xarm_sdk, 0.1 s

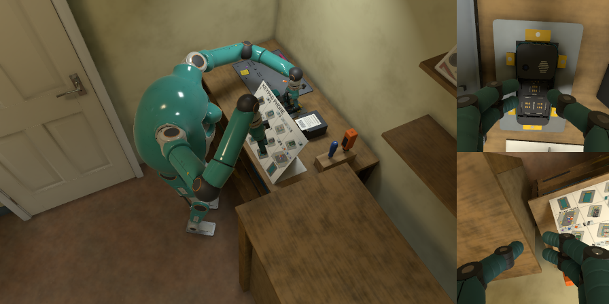R 391 -256 1236, 26 2 -97, -23 97 -4, 22, tips 0 -20 145, 12 19 146, -12 19 147. L 527 311 861, 0 0 -100, 55 -84 0, 33, tips 0 26 146, 12 -25 146, -12 -24 146. Base. Camera 379 -1019 2275, -9 57 -82, 99 11 -3
right.set_servo_cartesian([391.1, -255.6, 1236.5, -177.5, 15.0, -165.9])
right.set_gripper_position(148)
right.move_thumb(0.0, -20.0, 145.4)
right.move_index(11.5, 19.3, 146.1)
right.move_middle(-11.5, 19.0, 146.5)
left.set_servo_cartesian([527.3, 311.3, 861.4, -179.8, 0.1, 33.2])
left.set_gripper_position(225)
left.move_thumb(0.0, 25.9, 145.5)
left.move_index(11.5, -24.5, 146.5)
left.move_middle(-11.5, -24.5, 146.5)
base.move(0.0, 0.0, 0.0)

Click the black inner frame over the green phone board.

right.set_servo_cartesian([391.4, -255.8, 1235.7, -177.5, 14.9, -165.9])
right.set_gripper_position(150)
right.move_thumb(0.0, -19.6, 145.5)
right.move_index(11.5, 18.7, 146.3)
right.move_middle(-11.5, 19.2, 146.6)
left.set_servo_cartesian([528.1, 310.0, 873.1, -179.7, 0.1, 33.2])
left.set_gripper_position(234)
left.move_thumb(0.0, 27.0, 145.6)
left.move_index(11.5, -25.0, 146.6)
left.move_middle(-11.5, -24.9, 146.6)
base.move(-0.1, 0.1, 0.0)
